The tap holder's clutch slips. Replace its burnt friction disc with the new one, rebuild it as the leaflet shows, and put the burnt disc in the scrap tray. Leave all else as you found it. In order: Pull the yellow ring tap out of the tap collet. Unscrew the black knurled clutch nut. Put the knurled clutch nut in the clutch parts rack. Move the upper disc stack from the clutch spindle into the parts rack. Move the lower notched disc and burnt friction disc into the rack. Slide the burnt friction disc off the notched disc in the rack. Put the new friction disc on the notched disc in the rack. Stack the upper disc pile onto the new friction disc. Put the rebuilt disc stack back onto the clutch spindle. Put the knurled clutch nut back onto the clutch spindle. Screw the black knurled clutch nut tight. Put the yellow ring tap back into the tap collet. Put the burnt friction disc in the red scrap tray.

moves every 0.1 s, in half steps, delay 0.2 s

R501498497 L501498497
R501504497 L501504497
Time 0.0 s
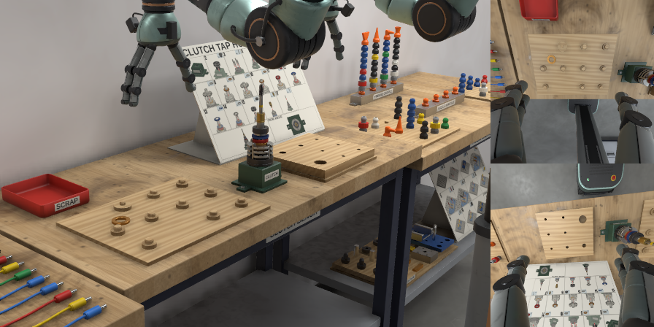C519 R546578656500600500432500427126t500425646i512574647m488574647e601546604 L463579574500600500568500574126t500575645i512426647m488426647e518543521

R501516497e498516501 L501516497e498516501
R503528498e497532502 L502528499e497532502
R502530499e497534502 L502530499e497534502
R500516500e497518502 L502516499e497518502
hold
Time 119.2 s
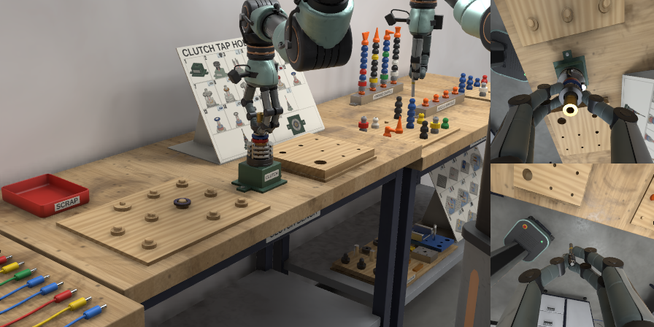C519 R601585652500600501536499593000t500492645i512508647m488500645e627549579 L511609623500600500450501586024t500520645i512480646m488479646e533550547

hold
L499498497500498500500t500487496i500511497m500511497
L499498497500490500500t500499500i500501500m500501500
L501496498500452500500t500501500i500499500m500499500
L502496496500410500500t500502500i500497500m500497500
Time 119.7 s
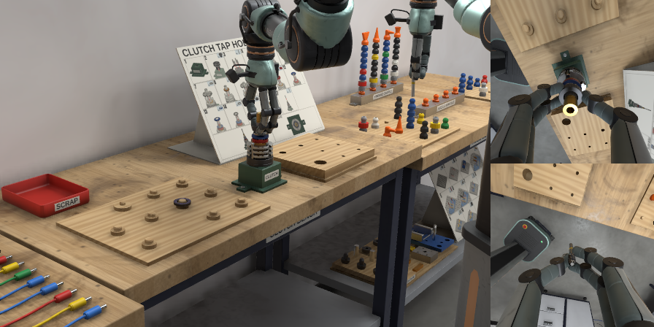C519 R601585652500600501536499593000t500492645i512508647m488500645e627549579 L511609623500600500450500586024t500521645i512480646m488479646e533550546

L502496496500392500500t500503500i500497500m500497500
L504496497500386500500t500503500i500496500m500497500
L504498497500388500500t500503499
L502498496499386502500
L500498496499386502500t500502500
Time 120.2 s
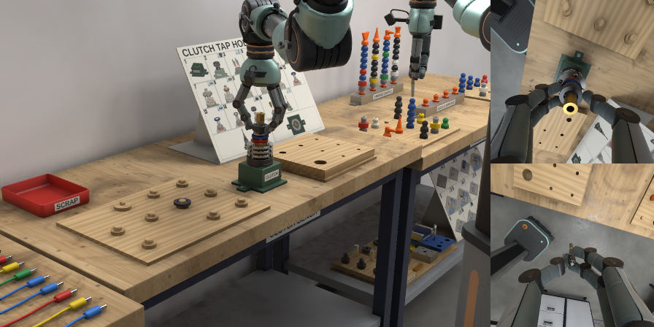C519 R601585652500600501536499593000t500492645i512508647m488500645e627549580 L511609623500600500401500517033t500525645i512475647m488475647e533550546

L502498496500386500500m500499500
L502498496500386500500
L499498497500386500500
L501498498500386500500i500499500
L501498498500386500500
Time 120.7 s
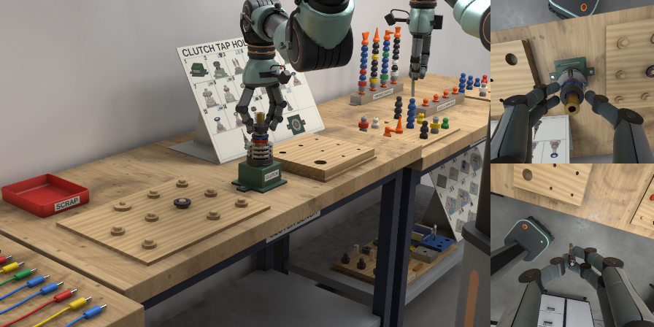C519 R601585652500600501536499593000t500492645i512508647m488500645e627549579 L511609622500600499438499421037t500528645i512474647m488473647e533550546

L504498497500386500500
L502498496500386500500
L501498498500388500500
L501498498500388500500
L501496498500388500500
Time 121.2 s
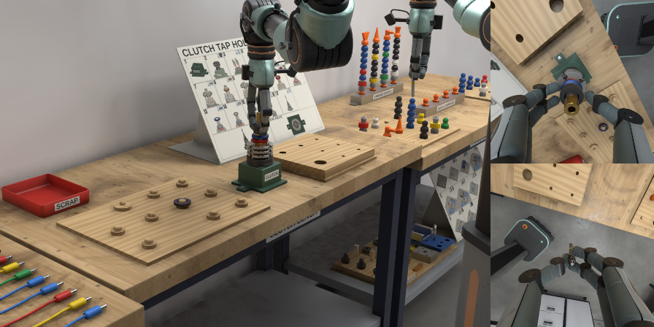C519 R601585652500600501536499593000t500492645i512508647m488500645e627549579 L511609622501600500541499409037t500528645i512473647m488473647e533550546

L501498498500386500500
L501498498499386502500
L501498498499386502500
L503498499500388500500
L501498498500390500500
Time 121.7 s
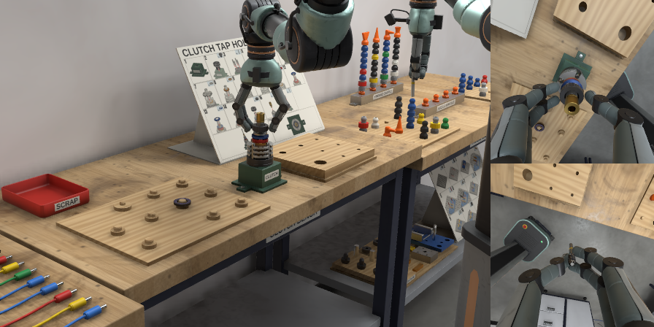C519 R601585652500600501536499593000t500492645i512508647m488500645e627549579 L511609623500600500600500493037t500528645i512473647m488473647e534550546

L500498500500388500500
L500498500500386500500
L501498498499384502500
L499496497499394502500
L501496498500436500500
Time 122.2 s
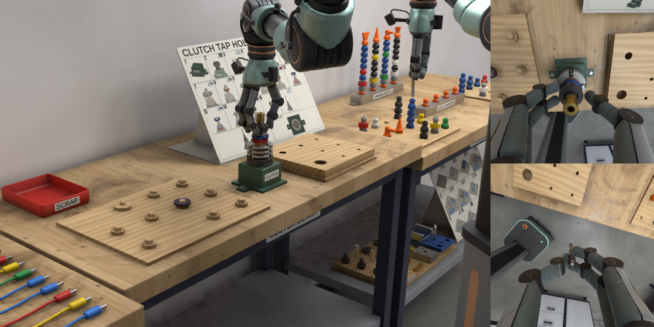C519 R601585652500600501536499593000t500492645i512508647m488500645e627549579 L511609623500600500554500584037t500528645i512473647m488473647e534550546

hold
hold
L499498497502500501500
hold
L501498498500500500500
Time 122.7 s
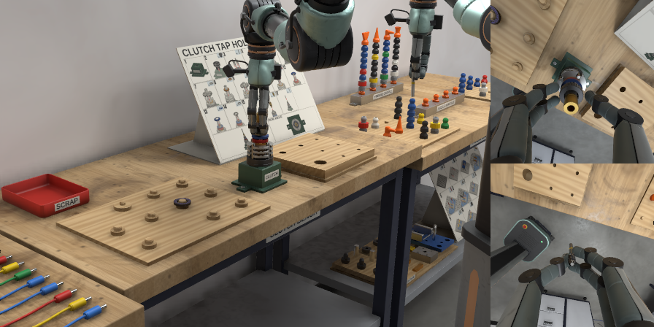C519 R601585652500600501536499593000t500492645i512508647m488500645e627549579 L511609623500600500517500598037t500528645i512473647m488473647e534550546

hold
hold
L501498498500502500500t500496500i500504500m500505500
Li500505500m500506500
L502498496500504500500t500496500i500505500
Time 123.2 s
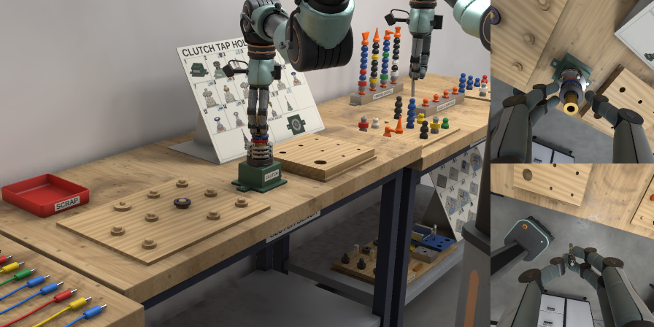C519 R601585652500600501536499593000t500492645i512508647m488500645e627549579 L511609623500600500517500598037t500528645i512473647m488473647e534550546

L502498496500512500500t500496500i500505500m500506500
L501498498500546500500t500501500i500505500m500501500
L501498498500586500500t500495499i500504499m500505499
L501498498502606501500t500483494i500513495m500513495
L501498498503612499500t500473488i500521491m500521491
